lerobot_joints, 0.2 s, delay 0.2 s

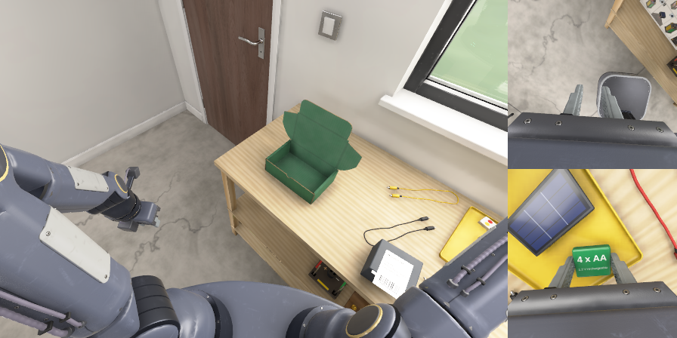R joints 43 51 -37 70 26 49 -2, 298 -674 18, -1 1 -100, -97 -24 0, 58. L joints -45 13 -78 136 4 23 -36, 299 333 151, 17 0 -98, 0 -100 0, 30. Torso joints 560. Base. Head 6 52. Camera 47 7 766, 61 7 -79, 11 -99 0
{"right_j1.pos": 43.4, "right_j2.pos": 51.3, "right_j3.pos": -37.2, "right_j4.pos": 69.6, "right_j5.pos": 26.1, "right_j6.pos": 49.2, "right_j7.pos": -2.1, "right_grip.pos": 52, "left_j1.pos": -44.5, "left_j2.pos": 13.0, "left_j3.pos": -78.2, "left_j4.pos": 135.6, "left_j5.pos": 3.5, "left_j6.pos": 22.5, "left_j7.pos": -36.3, "left_grip.pos": 27, "t1.pos": 559.9, "forward.pos": 0.0, "left.pos": 0.0, "turn_left.pos": 0.0, "pan.pos": 6.1, "tilt.pos": 52.1}

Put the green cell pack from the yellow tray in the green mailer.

{"right_j1.pos": 42.6, "right_j2.pos": 49.8, "right_j3.pos": -37.7, "right_j4.pos": 70.0, "right_j5.pos": 25.4, "right_j6.pos": 50.4, "right_j7.pos": -1.7, "right_grip.pos": 47, "left_j1.pos": -44.4, "left_j2.pos": 13.0, "left_j3.pos": -78.2, "left_j4.pos": 135.6, "left_j5.pos": 3.6, "left_j6.pos": 22.5, "left_j7.pos": -36.3, "left_grip.pos": 27, "t1.pos": 559.9, "forward.pos": 0.1, "left.pos": 0.0, "turn_left.pos": 0.0, "pan.pos": 6.0, "tilt.pos": 52.1}
